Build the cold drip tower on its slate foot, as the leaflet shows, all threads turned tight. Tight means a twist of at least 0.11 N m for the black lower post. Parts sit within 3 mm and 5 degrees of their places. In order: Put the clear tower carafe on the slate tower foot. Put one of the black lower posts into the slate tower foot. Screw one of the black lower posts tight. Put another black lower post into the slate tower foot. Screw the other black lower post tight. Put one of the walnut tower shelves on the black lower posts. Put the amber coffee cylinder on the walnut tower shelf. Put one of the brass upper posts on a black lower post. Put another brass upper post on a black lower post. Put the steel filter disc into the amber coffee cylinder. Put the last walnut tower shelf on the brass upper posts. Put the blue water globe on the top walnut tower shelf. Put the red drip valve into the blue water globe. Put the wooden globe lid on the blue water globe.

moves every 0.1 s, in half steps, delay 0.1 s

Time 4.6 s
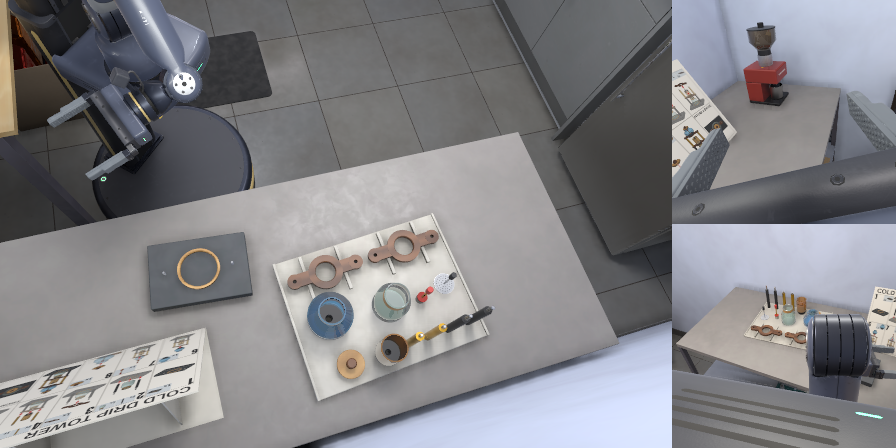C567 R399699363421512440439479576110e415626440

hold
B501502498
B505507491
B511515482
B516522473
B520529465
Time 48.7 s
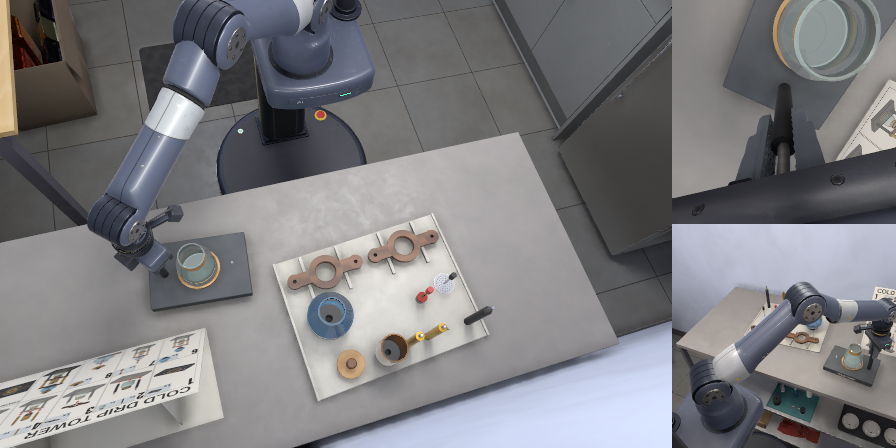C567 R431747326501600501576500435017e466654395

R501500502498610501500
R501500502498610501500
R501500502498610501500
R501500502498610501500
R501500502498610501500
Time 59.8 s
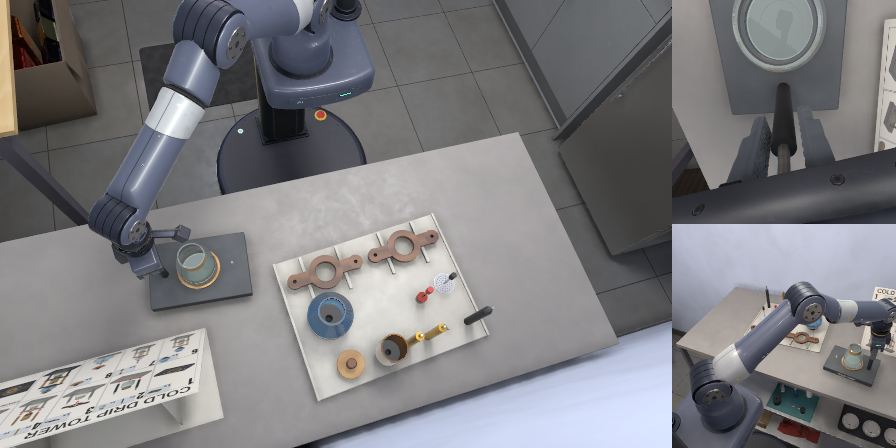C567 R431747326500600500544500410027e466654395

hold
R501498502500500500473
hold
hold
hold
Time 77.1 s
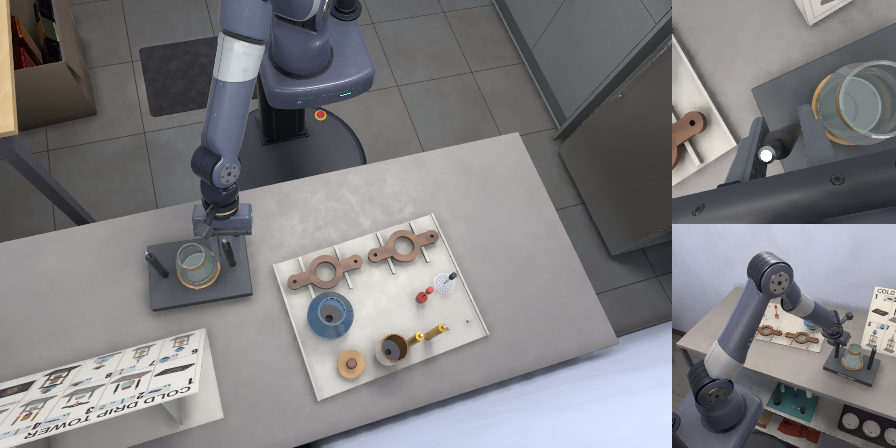C567 R467749330503588453400501495029e483631408

R502496504510496502500
R501496506517492502500
R499496507522490504500
R499496507527490504500
R500496509530488505500
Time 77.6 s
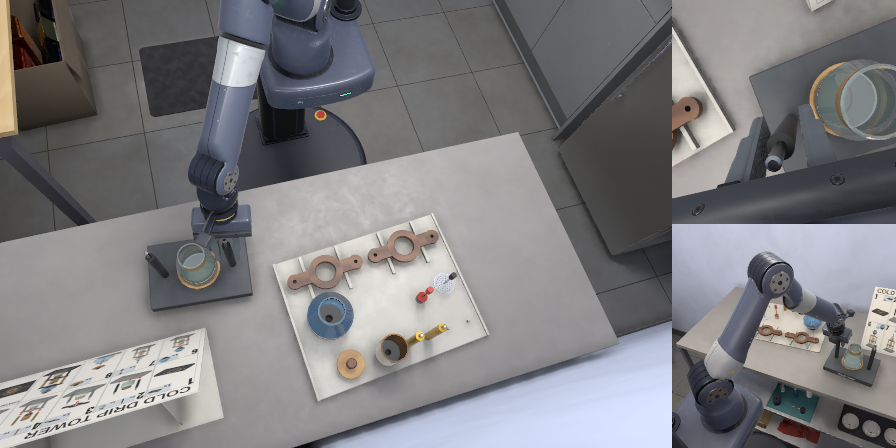C567 R467748331503594467401499488029e483632407

R500494509530488505500
R500494509528488506500
R500494509525490505500
R499494507522490504500
R499496507517492502500
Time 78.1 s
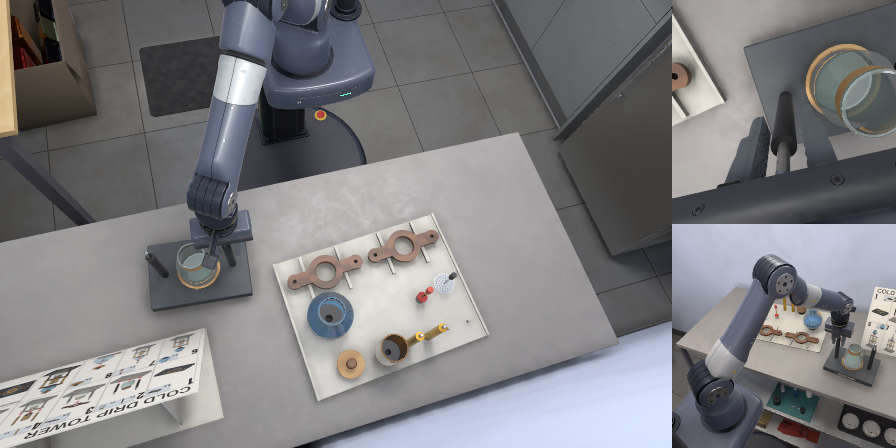C567 R467747333501600493403499478029e484635403

R500498504512488501500
R499498503505456502500
R501498502501420502500
R501498502501402502500
R501500502500400500500
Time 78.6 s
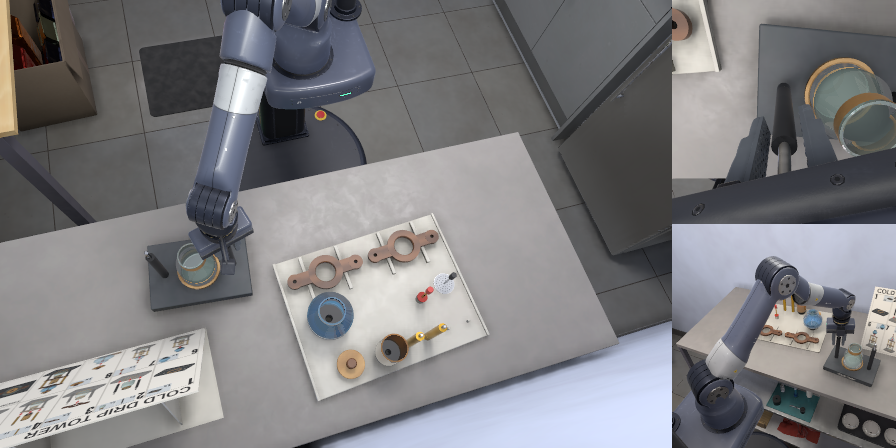C567 R467746334500600500421500438029e485638400

R499500503500398500500
R499498503500398500500
R501498502500398500500
R500498500500398500500
R499498503501398502500
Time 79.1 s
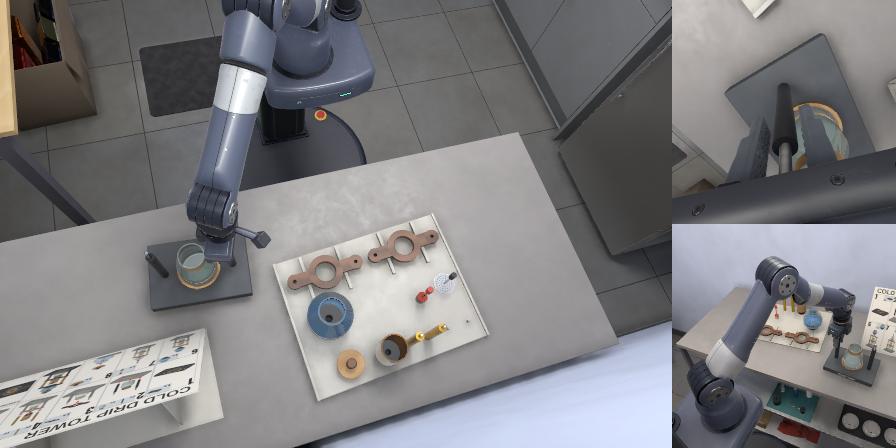C567 R467746334500600500505500400029e485638400

R499498503501404502500
R501500502500440500500
hold
hold
R501498502500500500500
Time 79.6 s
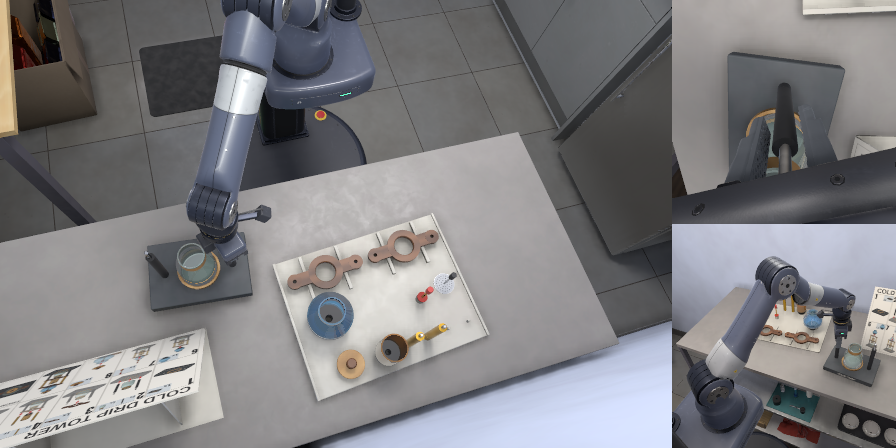C567 R467746334500600500557500418029e485638400

hold
R500498500500500500471
hold
R498498501
hold
R498498501500506500500
R498498501500540500500
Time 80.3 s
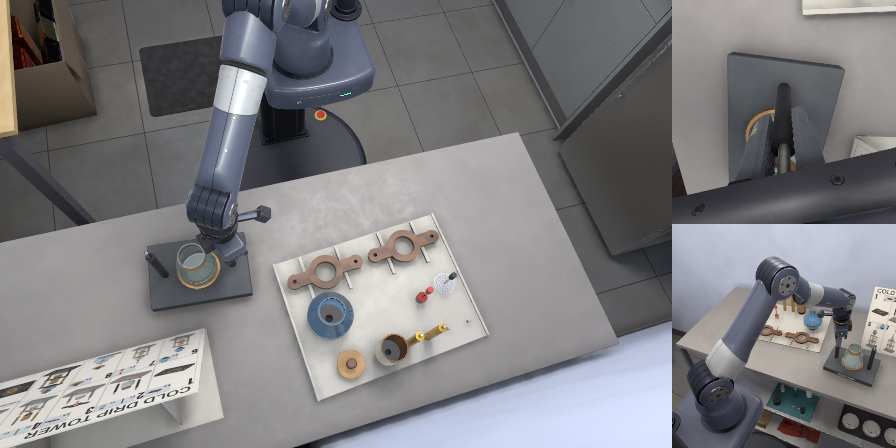C567 R467746333500600501557500418017e485638400

R498498501498578501500
R498498501498596501500
R498498501500598500500
R498498501498598501500
R498498501497598499500
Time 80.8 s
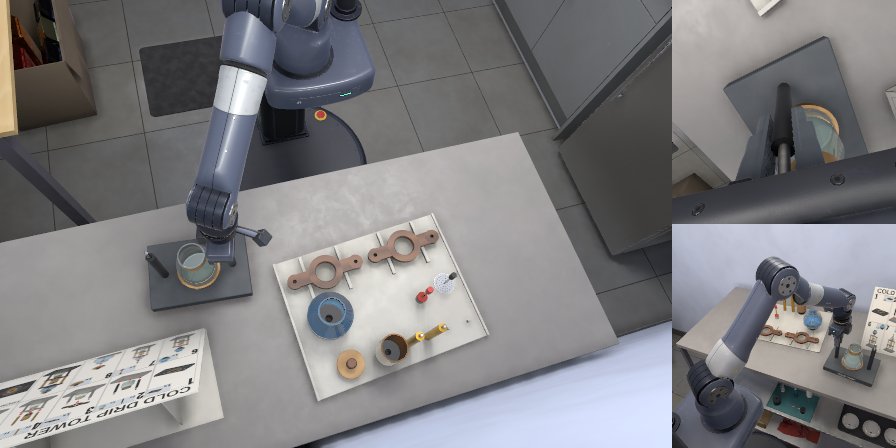C567 R467746333500600501495501400017e485638400

R498498501497598499500
R498498501498598501500
R498498501497598499500
R498498501497596499500
R498498501498596501500
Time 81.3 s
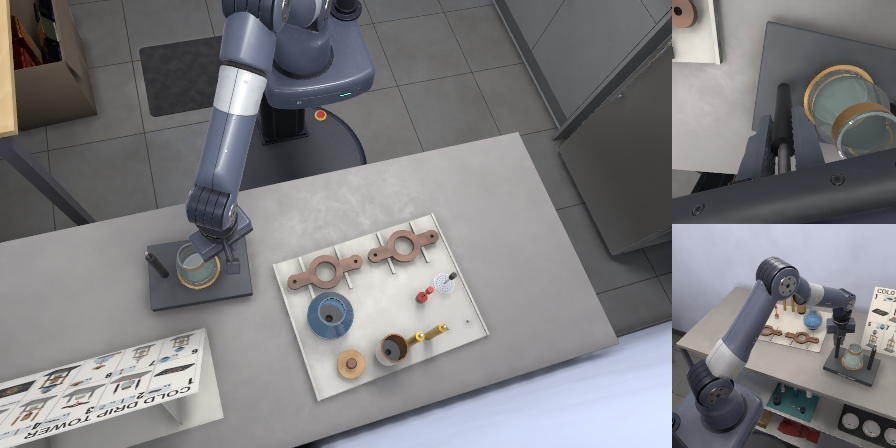C567 R467746333500600501417501444017e485638400

R498498501498590501500
R498498501498556501500
R498498501498520501500
hold
hold
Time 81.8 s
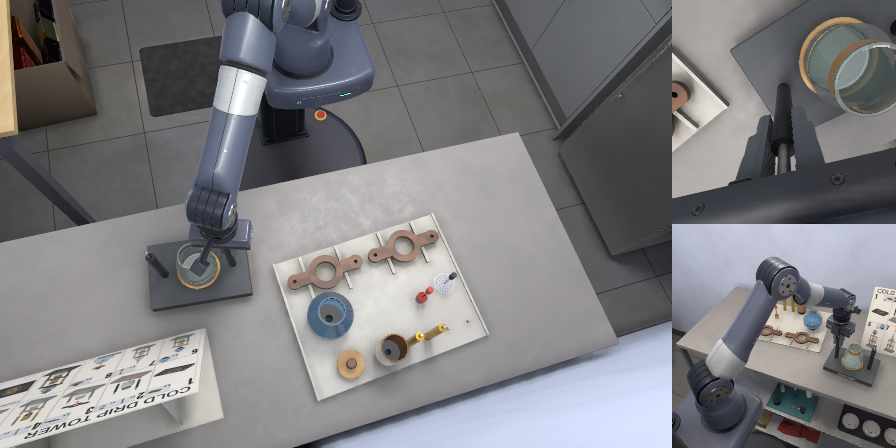C567 R467746333500600501400500503017e485638400

R498498501498498501510
hold
R501498502
hold
R501500502500492500500
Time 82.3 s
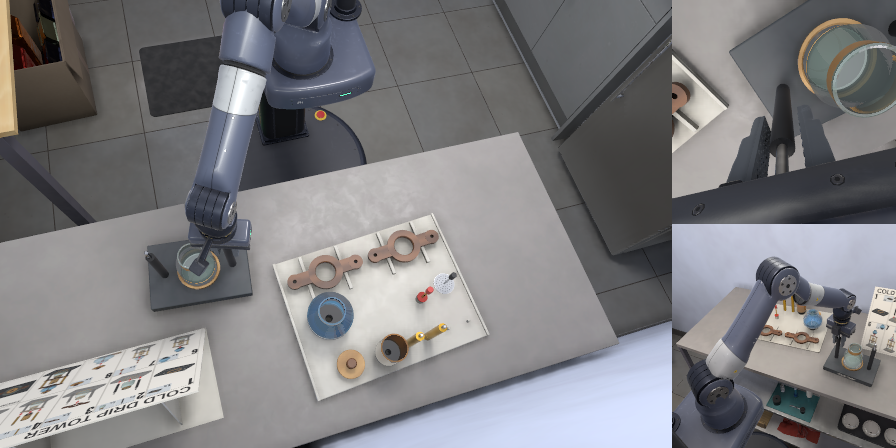C567 R467746333500600500400500503027e485638400

R501500502500454500500
R501498502500412500500
R501498502500394500500
R499498503500390500500
R499498503500390500500
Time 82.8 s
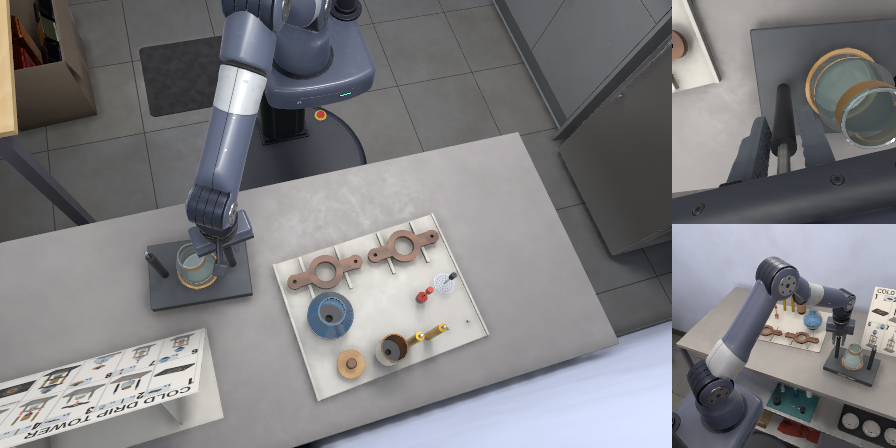C567 R467746333500600500413500451027e485638400

R499498503500390500500
R501500502500390500500
R500500500501392502500
R500498500499392503500
R501498502500390500500
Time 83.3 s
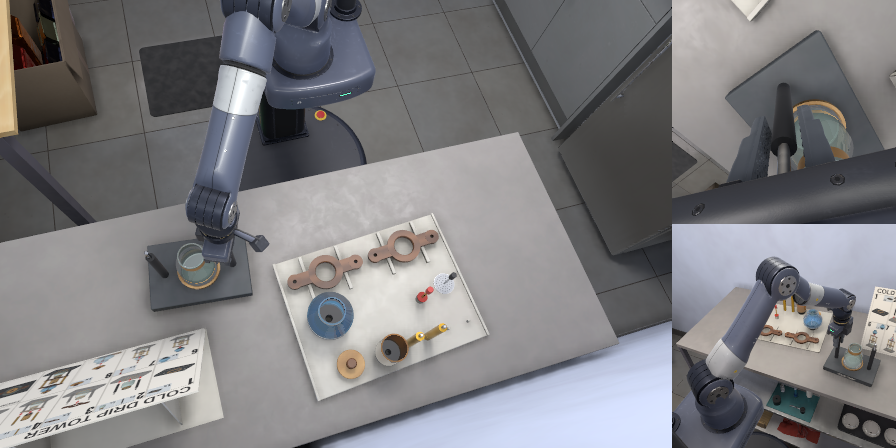C567 R467746333500600501499501400027e485638400

R499498503500390500500
R499500503500390500500
R501498502500392500500
R501498502501390502500
R499498503501390502500
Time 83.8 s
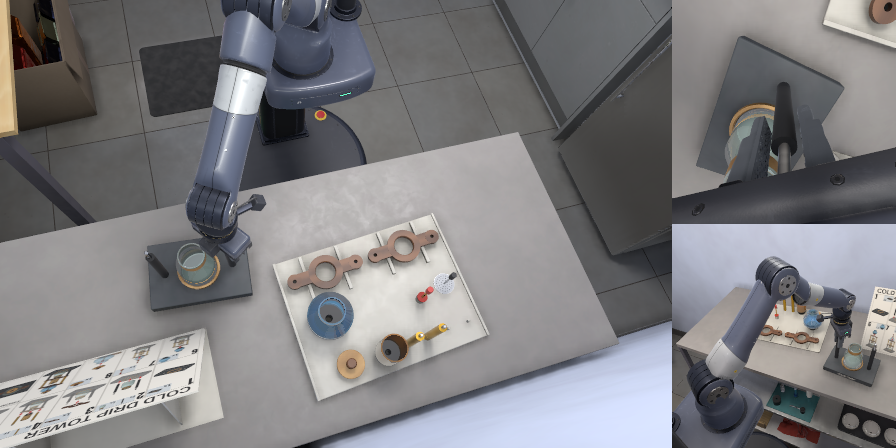C567 R467746333500600500586500448027e485638400

R499500503501390502500
R501500502500390500500
R501498502500390500500
R499498503501390502500
R498498501501388502500
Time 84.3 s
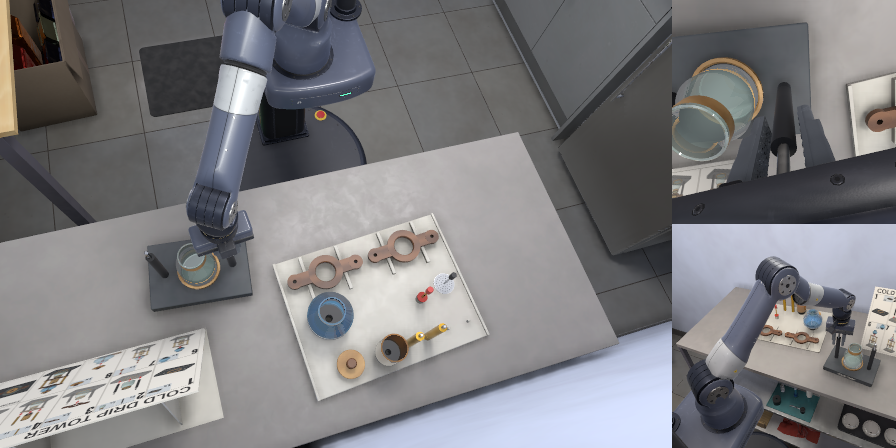C567 R467746333500600500588500547027e485638400

R500500500500390500500
R501498502500390500500
R501498502500390500500
R501498502501390502500
R499500503501390502500
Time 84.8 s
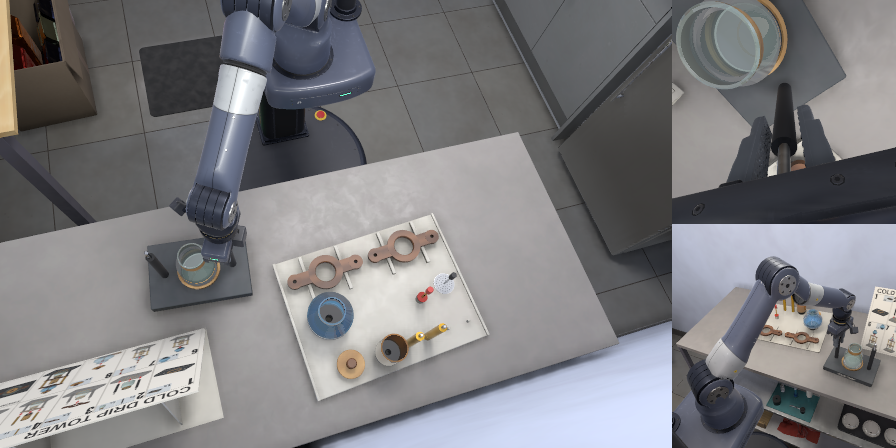C567 R467746333500600500504500600027e485638400

R501498502500390500500
R500498500500390500500
R498498501500398500500
R499500503500436500500
hold
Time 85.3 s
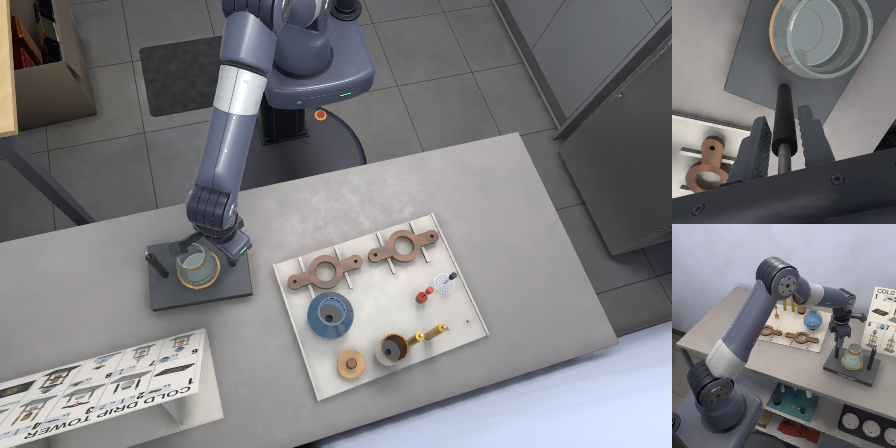C567 R467746333500600500417500555027e485638400

R501498502498496501500
hold
hold
R501498502500502500473
hold
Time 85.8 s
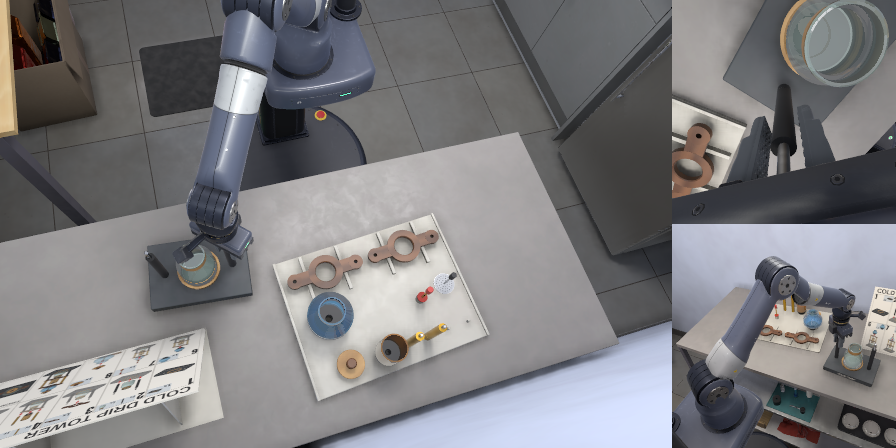C567 R467746333500600500411500546027e485638400

hold
hold
R498500501500506500500
R498500501500546500500
R499500503499588498500
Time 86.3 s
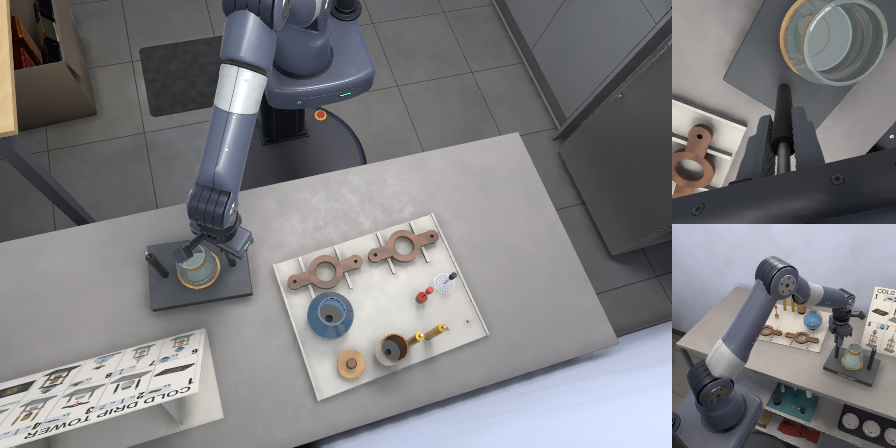C567 R467746333500600500413500549017e485638400

R501500502499606498500
R500500500499610498500
R500500500499610498500
R500500500499612498500
R500500500497610499500
